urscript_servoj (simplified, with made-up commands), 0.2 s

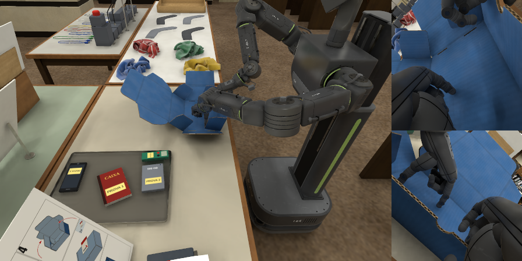R joints 123 16 -134 132 42 -66 130, 453 -45 53, 19 2 -98, 98 5 19, 21, tips 13 16 90, 14 62 91, 5 37 62, -8 35 54, -18 33 48. L joints 94 33 -109 91 108 -37 -24, 542 38 14, 1 -1 -100, -31 95 -1, 52, tips 13 5 104, 13 -83 105, 5 -36 63, -8 -34 55, -18 -33 50. Torso joints 562. Base. Camera 596 844 642, -2 -76 -65, -100 2 1
right: servoj([2.1553, 0.2856, -2.3428, 2.3045, 0.7335, -1.1518, 2.2698])
right: rq_move(189)
right: set_thumb([0.013, 0.016, 0.090])
right: set_index([0.014, 0.062, 0.091])
right: set_middle([0.005, 0.037, 0.062])
right: set_ring([-0.008, 0.035, 0.054])
right: set_little([-0.018, 0.033, 0.048])
left: servoj([1.6419, 0.5745, -1.9005, 1.5821, 1.8879, -0.6511, -0.4190])
left: rq_move(89)
left: set_thumb([0.013, 0.005, 0.104])
left: set_index([0.013, -0.083, 0.105])
left: set_middle([0.005, -0.036, 0.063])
left: set_ring([-0.008, -0.034, 0.055])
left: set_little([-0.018, -0.033, 0.050])
set_torso([0.562])
set_base([0.000, 0.000, 0.0000])

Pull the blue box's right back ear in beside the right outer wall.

right: servoj([2.1557, 0.2852, -2.3425, 2.3026, 0.7353, -1.1501, 2.2679])
right: set_index([0.014, 0.063, 0.091])
right: set_ring([-0.008, 0.034, 0.055])
right: set_little([-0.018, 0.033, 0.049])
left: servoj([1.6290, 0.5807, -1.8969, 1.5824, 1.8912, -0.6393, -0.4325])
left: rq_move(101)
left: set_thumb([0.013, 0.002, 0.105])
left: set_little([-0.019, -0.032, 0.051])
set_base([0.000, 0.000, -0.0001])
